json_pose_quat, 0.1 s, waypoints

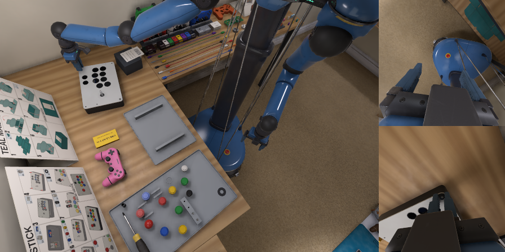R 293 -789 847, 0 0 -100, -88 -48 0, 15. L 180 216 710, 0 0 -100, 0 -100 0, 94. Base. Camera 782 44 1734, -45 -15 -88, -45 89 8
{"right": {"position": [0.293, -0.789, 0.847], "rotation": [0.000, 0.860, -0.510, 0.001], "gripper": 0.015}, "left": {"position": [0.180, 0.216, 0.710], "rotation": [0.000, -1.000, 0.000, 0.000], "gripper": 0.094}, "base": [0.000, 0.000, 0.000]}

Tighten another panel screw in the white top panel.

{"right": {"rotation": [0.001, 0.955, -0.296, -0.003]}, "left": {"position": [0.179, 0.217, 0.711]}}
